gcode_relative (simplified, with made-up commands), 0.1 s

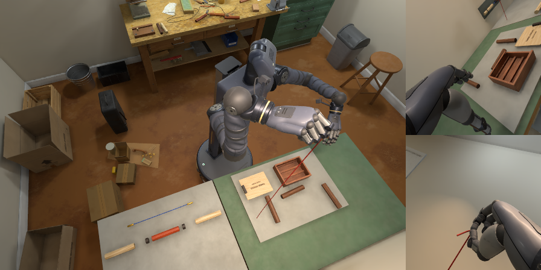R 497 -323 1704, 77 28 -57, 54 20 82, 0, tips 17 41 107, 19 51 108, 6 45 63, -10 43 56, -22 42 51. L 476 244 1056, 15 -20 -97, -58 77 -26, 96, tips 15 12 123, 21 -106 124, 4 -106 125, -13 -107 122, -28 -104 102. Base. Camera 507 -706 2170, -38 32 -87, 65 76 0

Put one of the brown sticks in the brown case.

T1 G91 G1 X0.0 Y0.0 Z0.0 A0.0 B0.0 C0.0 S0.2
M100 (base) 0.0 0.0 -2.6
